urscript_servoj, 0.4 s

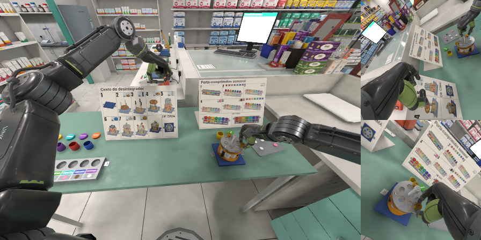R joints 99 57 -105 116 61 -56 55, 497 -200 114, 0 0 -100, 97 26 0, 9, tips 13 30 124, 17 62 126, 7 45 69, -10 41 63, -22 40 56. L joints 105 37 -80 63 106 -78 -22, 604 200 321, 0 0 -100, -64 77 0, 16, tips 17 -25 107, 17 -69 108, 7 -44 74, -10 -41 66, -21 -39 60. Torso joints 454. Base. Camera 108 16 551, 74 14 -66, 19 -98 0
servoj([1.7285, 1.0032, -1.8384, 2.0294, 1.0602, -0.9742, 0.9552]) # right
rq_move(232) # right
set_thumb([0.013, 0.030, 0.124]) # right
set_index([0.017, 0.062, 0.126]) # right
set_middle([0.007, 0.045, 0.069]) # right
set_ring([-0.010, 0.041, 0.063]) # right
set_little([-0.022, 0.040, 0.056]) # right
servoj([1.8373, 0.6506, -1.3988, 1.0943, 1.8587, -1.3595, -0.3768]) # left
rq_move(212) # left
set_thumb([0.017, -0.025, 0.107]) # left
set_index([0.017, -0.069, 0.108]) # left
set_middle([0.007, -0.044, 0.074]) # left
set_ring([-0.010, -0.041, 0.066]) # left
set_little([-0.021, -0.039, 0.060]) # left
set_torso([0.454])
set_base([0.000, 0.000, 0.0000])

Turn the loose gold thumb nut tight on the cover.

servoj([1.7286, 1.0022, -1.8381, 2.0295, 1.0605, -0.9752, 0.9563]) # right
rq_move(211) # right
set_thumb([0.013, 0.024, 0.124]) # right
set_index([0.017, 0.067, 0.126]) # right
set_ring([-0.010, 0.041, 0.062]) # right
set_little([-0.021, 0.041, 0.055]) # right
rq_move(211) # left
set_thumb([0.016, -0.025, 0.107]) # left
set_index([0.017, -0.068, 0.108]) # left
set_middle([0.007, -0.044, 0.073]) # left
set_ring([-0.010, -0.040, 0.066]) # left
set_base([0.000, 0.000, 0.0004])
